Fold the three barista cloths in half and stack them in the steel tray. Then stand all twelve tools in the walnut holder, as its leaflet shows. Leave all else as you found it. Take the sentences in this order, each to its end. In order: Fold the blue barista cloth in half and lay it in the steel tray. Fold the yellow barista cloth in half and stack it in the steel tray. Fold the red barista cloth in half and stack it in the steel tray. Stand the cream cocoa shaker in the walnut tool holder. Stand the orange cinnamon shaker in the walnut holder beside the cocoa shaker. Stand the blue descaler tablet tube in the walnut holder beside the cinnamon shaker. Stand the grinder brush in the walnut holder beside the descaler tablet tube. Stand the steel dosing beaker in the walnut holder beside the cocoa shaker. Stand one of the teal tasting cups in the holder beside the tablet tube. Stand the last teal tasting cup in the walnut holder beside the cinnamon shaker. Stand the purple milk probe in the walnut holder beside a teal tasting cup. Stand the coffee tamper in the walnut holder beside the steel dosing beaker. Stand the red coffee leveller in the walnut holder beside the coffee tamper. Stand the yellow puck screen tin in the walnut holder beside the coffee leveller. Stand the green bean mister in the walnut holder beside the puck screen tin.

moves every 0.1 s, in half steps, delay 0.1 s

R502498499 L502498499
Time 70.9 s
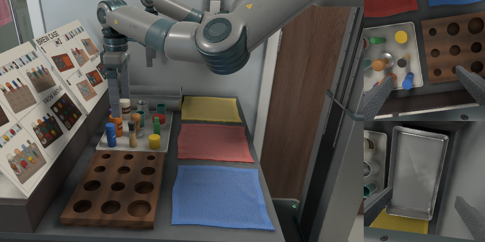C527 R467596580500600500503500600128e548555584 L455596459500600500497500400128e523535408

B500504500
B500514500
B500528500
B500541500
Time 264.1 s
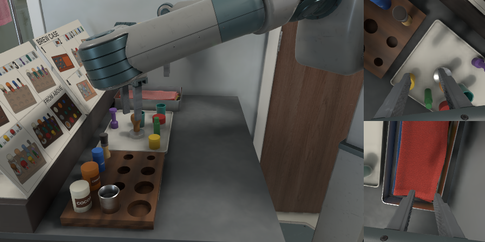C527 R484610578500600500502500600039e568530564 L460613481500600500431500572057e467543397

L510498625
L509498623
L508502619
L506510606
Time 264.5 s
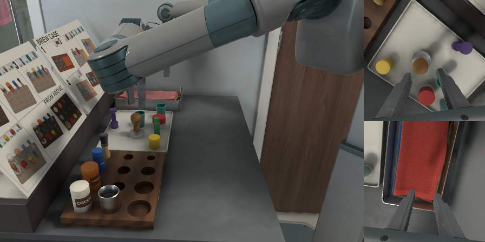C527 R484610578500600500502500600039e568530564 L461613502500600500431500573054e465551417

L506526577
L503542546
L503548519
L503542505
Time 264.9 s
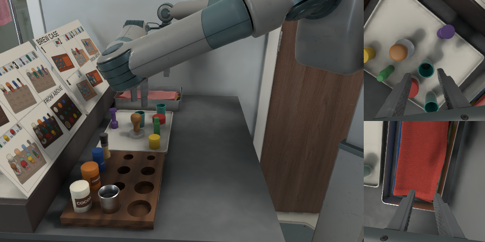C527 R484610578500600500502500600039e568530564 L461619512500600499431500572054e466555427

L503526501
hold
hold
hold
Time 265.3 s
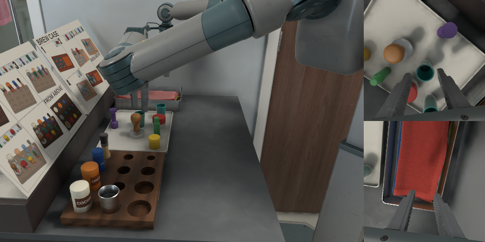C527 R484609578500600500502500600039e568530564 L461623512500600500431500573054e467557427

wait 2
L503502501
L503506501
L503510501
L503512501
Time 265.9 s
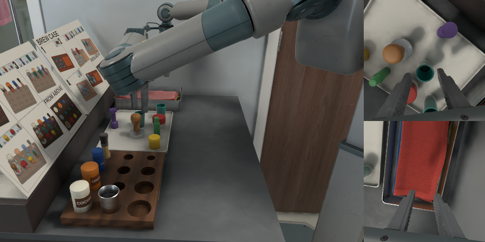C527 R484610578500600500502500600039e568530564 L461624513499600500431500572054e467557427

L503512501
L503512501
L503512501
L502512499
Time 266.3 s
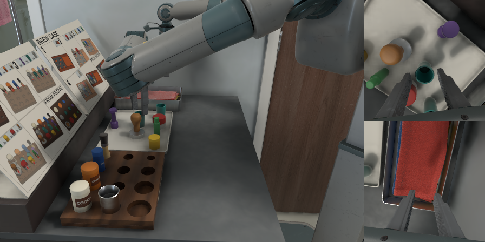C527 R484610578500600500502500600039e568530564 L461626513500600500431500573054e468558428

L502512499
L502512499
L503512501
L503512501
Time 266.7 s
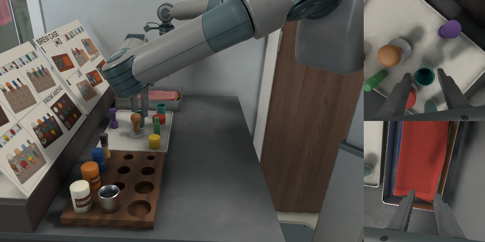C527 R484609578500600500502500600039e568530564 L461629513500600500431500572054e468559428

L503512501
L502512499
L502512499
L504512498
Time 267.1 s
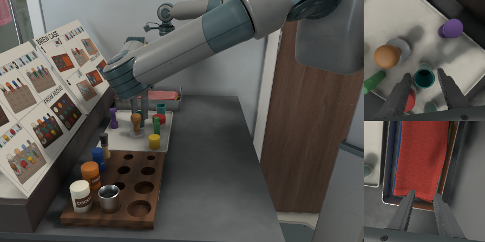C527 R484610578500600500502500600039e568530564 L461631513500600500431500572054e469560428

L504512500
L503512501
L503510501
hold
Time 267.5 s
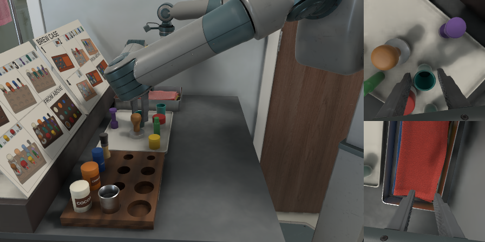C527 R484610578500600500502500600039e568530564 L461634513500600500431500573054e469561428

hold
hold
L502496499500500500496
hold
L502496499500500500496
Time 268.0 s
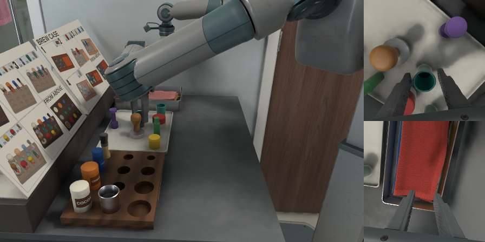C527 R484609578500600500502500600039e568530564 L461634513500600500431500573050e469561428

hold
L503498501500500500496
hold
L503498501500500500496
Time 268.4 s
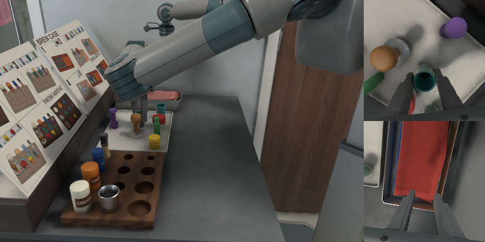C527 R484609578500600500502500600039e568530564 L461634513500600500431500573042e469561428

hold
L504498498500500500496
hold
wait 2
L502482499
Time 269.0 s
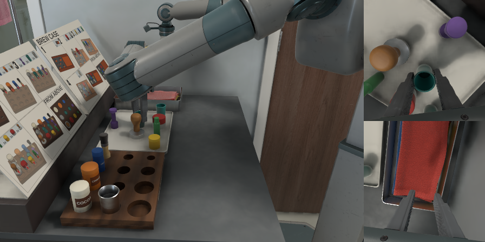C527 R484609578500600500502500600039e568530564 L461634513500600500431500573040e469561428

L502464499
L501436502
L503418501
L504400498
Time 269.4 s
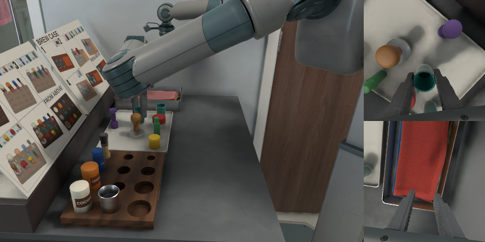C527 R484610578500600500502500600039e568530564 L461626513500600500431500573040e468558428

L502392492
L501400465
L501420436
L499450407
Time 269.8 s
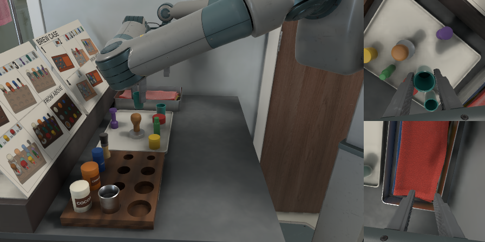C527 R484610578500600500502500600039e568530564 L460610508499600500431499573040e465551423

L499474391
L499490382
L499496382
L501498381
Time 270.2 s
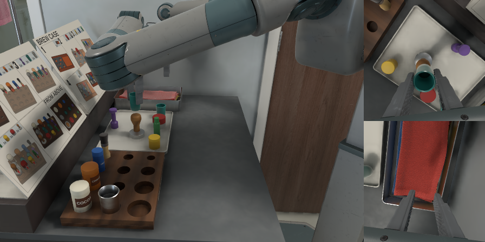C527 R484609577500600500502500600039e568530564 L460607490500600500431499573040e465545405

L501498381
L500496379
L498496380
L498496380
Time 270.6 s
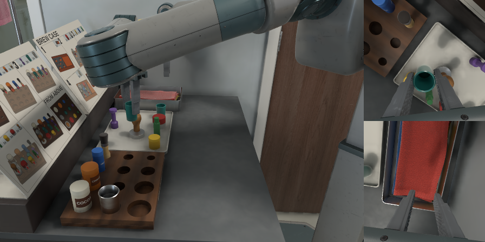C527 R484609578500600500502500600039e568530564 L459607470500600500431500572040e469534385

L499496382
L499496382
L501498381
L499500382
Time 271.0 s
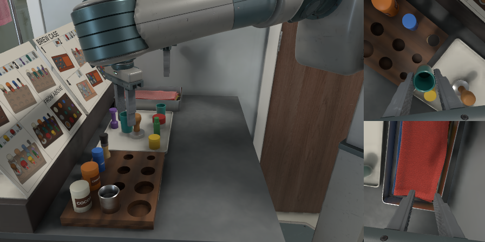C527 R484609578500600500502500600039e568530564 L459607450500600500431500573040e475518369

L501508385
L498530405
L501556431
L501570461
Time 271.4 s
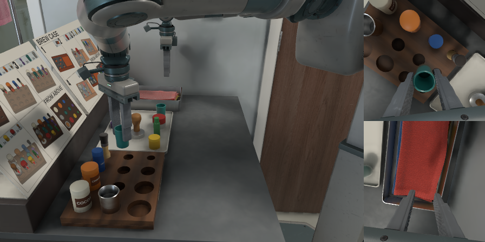C527 R484609578500600500502500600039e568530564 L459612433500600500431500573040e480504361

L502570483
L502556495
L504542498
L504522498
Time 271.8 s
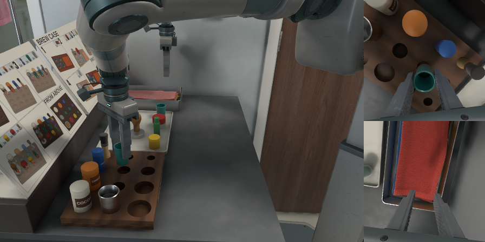C527 R484610578500600500502500600039e568530564 L458623431500600500431500573040e479508363

hold
hold
L503498501
hold
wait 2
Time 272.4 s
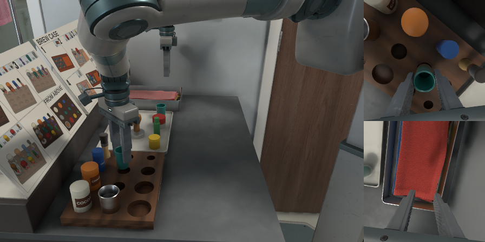C527 R484609578500600500502500600039e568530564 L458624431500600500431500573040e479509363

hold
L504502500
L504506500
L506510499
L504510498
L504510498
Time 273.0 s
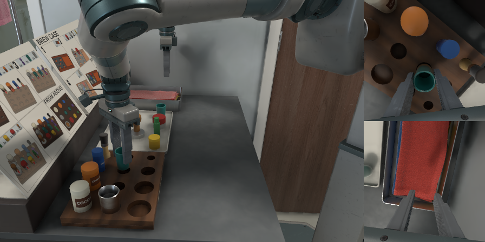C527 R484609578500600500502500600039e568530564 L459626431500600500431500573040e478510363

L502510499
L503510501
L503510501
L503508501
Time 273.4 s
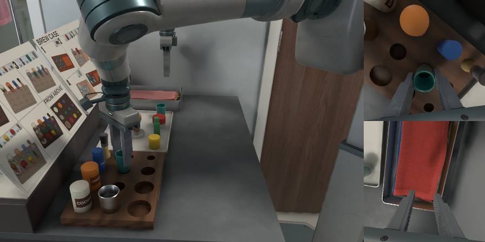C527 R484609578500600500502500600039e568530564 L459628431500600500431500573040e478512364

L504508500
L504508498
L504510498
L502510499
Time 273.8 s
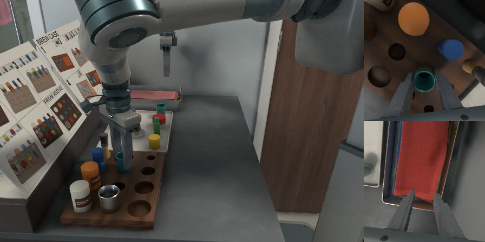C527 R484609578500600500502500600039e568530564 L459630431500600500431500573040e478513364

L503510501
L503508501
L503508501
L502508499
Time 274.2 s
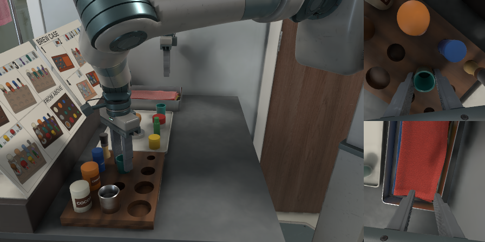C527 R484609578500600500502500600039e568530564 L459632431500600500431500573040e477514365

L502496499
hold
hold
hold
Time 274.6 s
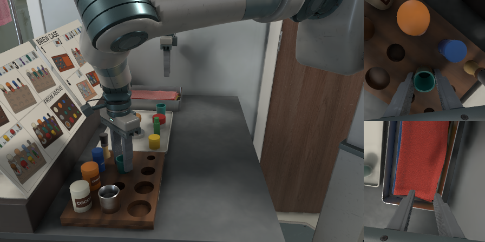C527 R484610578500600500502500600039e568530563 L459632431500600500431500573040e478514365

hold
hold
L503498501500500500514
hold
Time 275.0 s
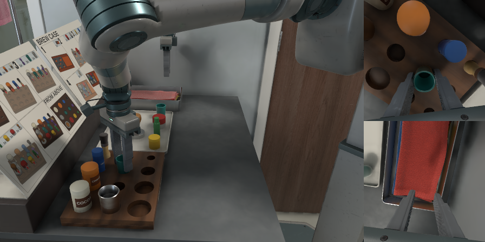C527 R484609578500600500502500600039e568530564 L459631431500600500431500573054e478514364

hold
hold
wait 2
L504480500
L504462500
